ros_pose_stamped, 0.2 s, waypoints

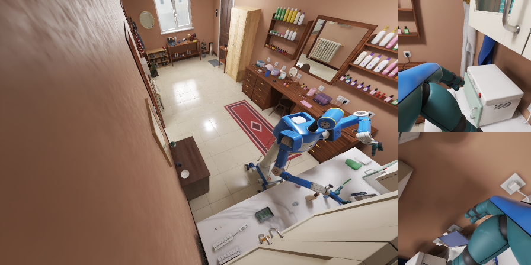R 602 -30 347, -2 100 -1, 95 2 -31, 96, tips 15 -12 123, 21 106 124, 4 106 125. L 383 422 453, 67 15 -72, 22 -98 0, 96, tips 15 12 123, 21 -106 124, 4 -106 125. Base. Camera 633 -1182 1570, -63 10 -77, 22 97 -6
right_pose: {position: {x: 0.6025, y: -0.0304, z: 0.3467}, orientation: {x: -0.571, y: -0.423, z: -0.405, w: 0.575}}
right_gripper: {position: 0.0960}
right_thumb: {thumb_x: 0.0150, thumb_y: -0.0120, thumb_z: 0.1231}
right_index: {index_x: 0.0212, index_y: 0.1056, index_z: 0.1243}
right_middle: {middle_x: 0.0040, middle_y: 0.1063, middle_z: 0.1253}
left_pose: {position: {x: 0.3826, y: 0.4224, z: 0.4532}, orientation: {x: -0.922, y: -0.103, z: -0.370, w: 0.041}}
left_gripper: {position: 0.0960}
left_thumb: {thumb_x: 0.0151, thumb_y: 0.0119, thumb_z: 0.1231}
left_index: {index_x: 0.0212, index_y: -0.1056, index_z: 0.1243}
left_middle: {middle_x: 0.0041, middle_y: -0.1061, middle_z: 0.1253}
base: {forward: 0.0000, left: 0.0000, turn_left: 0.000}

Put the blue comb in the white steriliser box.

right_pose: {position: {x: 0.6025, y: -0.0309, z: 0.3463}, orientation: {x: -0.571, y: -0.423, z: -0.405, w: 0.575}}
left_pose: {position: {x: 0.3828, y: 0.4221, z: 0.4536}, orientation: {x: -0.922, y: -0.103, z: -0.370, w: 0.041}}
left_thumb: {thumb_x: 0.0151, thumb_y: 0.0109, thumb_z: 0.1231}
left_index: {index_x: 0.0212, index_y: -0.1046, index_z: 0.1243}
left_middle: {middle_x: 0.0041, middle_y: -0.1051, middle_z: 0.1253}
